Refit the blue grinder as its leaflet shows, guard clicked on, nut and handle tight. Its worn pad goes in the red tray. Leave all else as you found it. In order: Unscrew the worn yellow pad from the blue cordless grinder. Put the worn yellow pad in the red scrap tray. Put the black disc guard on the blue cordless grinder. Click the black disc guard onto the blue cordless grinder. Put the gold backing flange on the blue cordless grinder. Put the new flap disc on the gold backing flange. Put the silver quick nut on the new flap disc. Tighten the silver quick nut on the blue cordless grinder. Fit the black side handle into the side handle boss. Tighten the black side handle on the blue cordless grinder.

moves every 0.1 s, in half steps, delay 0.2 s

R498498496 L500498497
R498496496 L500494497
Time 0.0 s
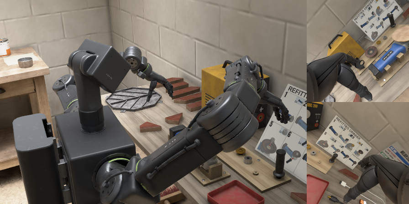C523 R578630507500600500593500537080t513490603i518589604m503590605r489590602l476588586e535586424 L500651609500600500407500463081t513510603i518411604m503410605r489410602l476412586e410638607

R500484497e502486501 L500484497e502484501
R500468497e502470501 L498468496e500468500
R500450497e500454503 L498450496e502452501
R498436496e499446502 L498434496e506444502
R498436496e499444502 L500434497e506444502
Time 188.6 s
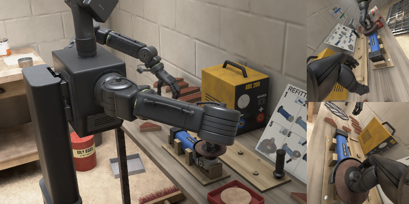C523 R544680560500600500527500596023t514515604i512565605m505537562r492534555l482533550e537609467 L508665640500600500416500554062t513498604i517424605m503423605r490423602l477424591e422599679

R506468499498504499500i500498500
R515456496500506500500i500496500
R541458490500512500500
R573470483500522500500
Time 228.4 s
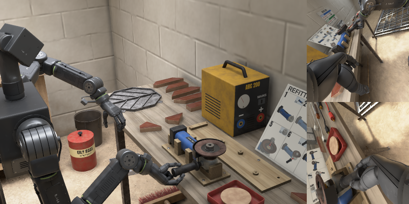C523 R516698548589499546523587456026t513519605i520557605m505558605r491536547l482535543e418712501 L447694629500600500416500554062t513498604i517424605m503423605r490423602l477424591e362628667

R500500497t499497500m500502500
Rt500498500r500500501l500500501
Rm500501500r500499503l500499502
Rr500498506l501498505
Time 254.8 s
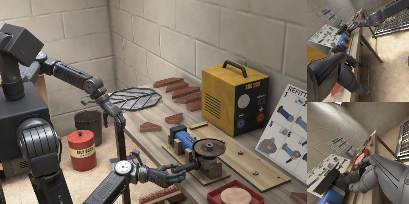C523 R515697548589500546546507412040t512513604i520565606m505566605r492533553l482533547e421712492 L447694629500600500416500554062t513498604i517424605m503423605r490423602l477424591e362628667

R433500463r500501501l500500501
R426500460l500500501
R430500461l500500501
R441500466r500500501l500500501
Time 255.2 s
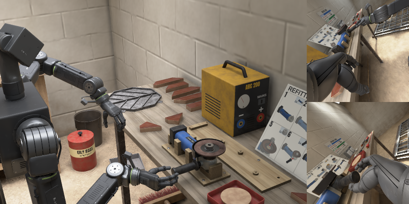C523 R505697543589500546546508412040t512513604i520565606m505566605r492534555l482533548e413712486 L447694629500600500416500554062t513498604i517424605m503423605r490423602l477424591e362628667

R458500476l500500501
R474500484
Rl501500501
R493498495
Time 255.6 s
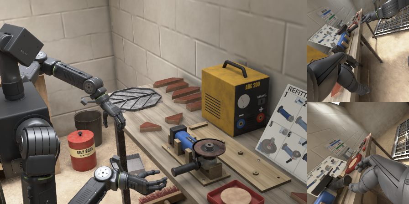C523 R498697539589500546546508412040t512513604i520565606m505566605r492534556l482533549e406711480 L447694629500600500416500554062t513498604i517424605m503423605r490423602l477424591e362628667

hold
hold
hold
hold
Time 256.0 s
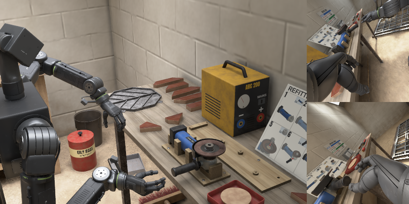C523 R497697539589500546546508412040t512513604i520565606m505566605r492534556l483533550e406710480 L447694629500600500416500554062t513498604i517424605m503423605r490423602l477424591e362628667

hold
hold
hold
hold
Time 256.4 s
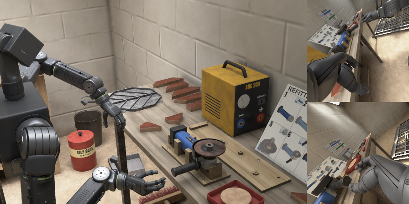C523 R497697539589500546546508412040t512513604i520565606m505566605r492534556l483533550e406710480 L447694629500600500416500554062t513498604i517424605m503423605r490423602l477424591e362628667

hold
hold
hold
hold
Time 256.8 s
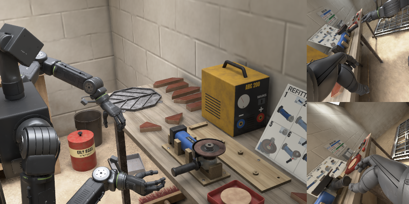C523 R497697539589500546546508412040t512513604i520565606m505566605r492534556l483533550e406710480 L447694629500600500416500554062t513498604i517424605m503423605r490423602l477424591e362628667

done
